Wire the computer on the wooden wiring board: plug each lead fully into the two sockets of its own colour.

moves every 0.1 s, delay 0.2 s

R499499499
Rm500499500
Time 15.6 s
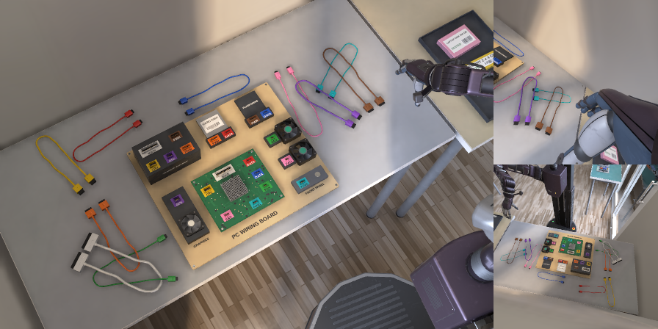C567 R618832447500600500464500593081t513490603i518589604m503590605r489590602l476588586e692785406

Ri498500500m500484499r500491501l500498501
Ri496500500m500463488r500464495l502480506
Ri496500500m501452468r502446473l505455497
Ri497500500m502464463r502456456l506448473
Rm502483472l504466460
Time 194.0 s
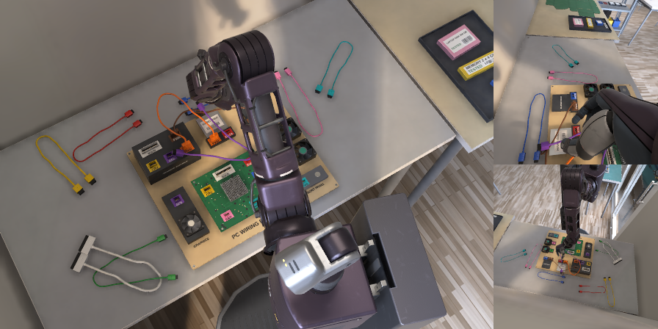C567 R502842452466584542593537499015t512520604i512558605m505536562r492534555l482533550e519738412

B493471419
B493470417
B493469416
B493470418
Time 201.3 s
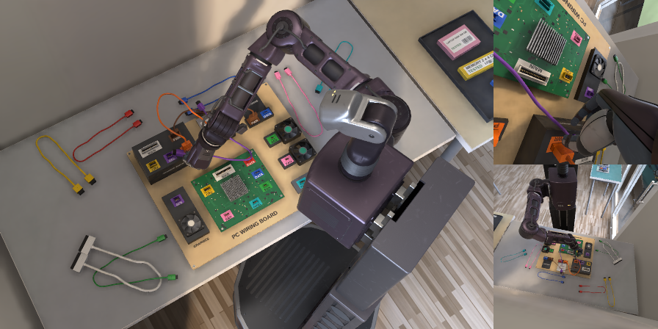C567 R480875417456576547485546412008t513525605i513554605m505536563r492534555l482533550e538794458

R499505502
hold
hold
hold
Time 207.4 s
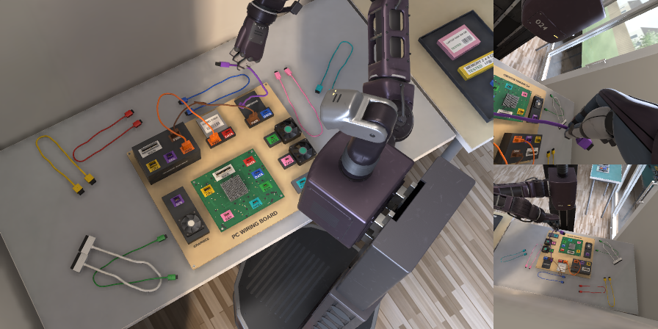C567 R510786435457590502495500400000t513535606i514547607m505538553r491536547l482535542e589761471

R502471479e497481492
R502483477e498487494
R502494481
R502500489
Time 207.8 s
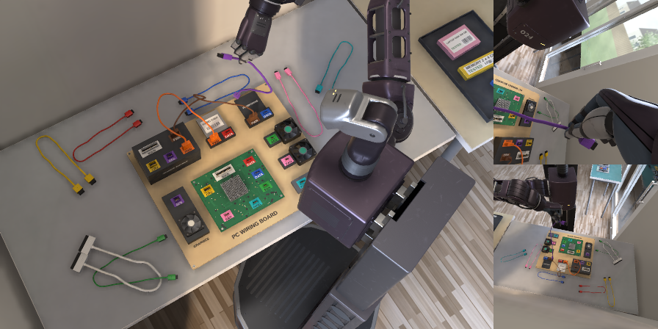C567 R511774428457590502495500400000t513535606i514547607m505538553r491536547l482535542e587754468

hold
hold
hold
R499500498
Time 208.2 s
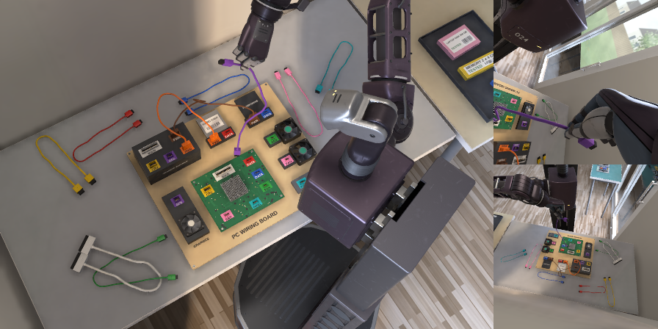C567 R511774426457590502495500400000t513535606i514547607m505538553r491536547l482535542e587754468

hold
hold
hold
hold
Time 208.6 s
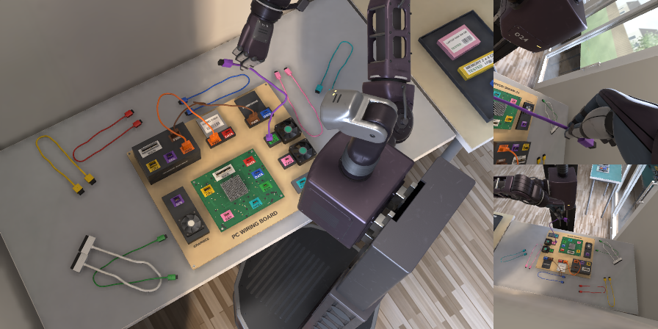C567 R511774426457590502495500400000t513535606i514547607m505538553r491536547l482535542e587754468

hold
hold
hold
hold
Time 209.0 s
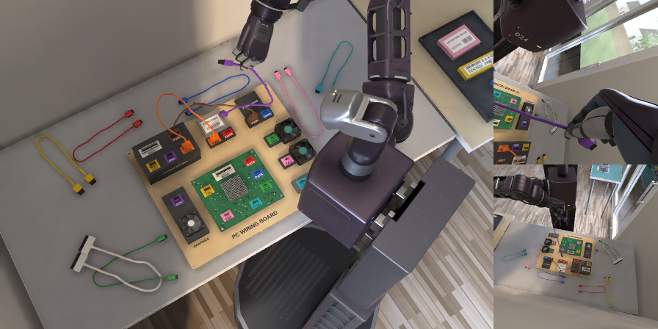C567 R511774426457590502495500400000t513535606i514547607m505538553r491536547l482535542e587754468

hold
hold
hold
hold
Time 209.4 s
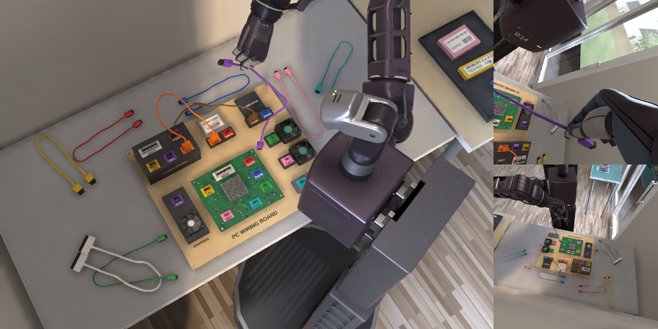C567 R511774426457590502495500400000t513535606i514547607m505538553r491536547l482535542e587754468

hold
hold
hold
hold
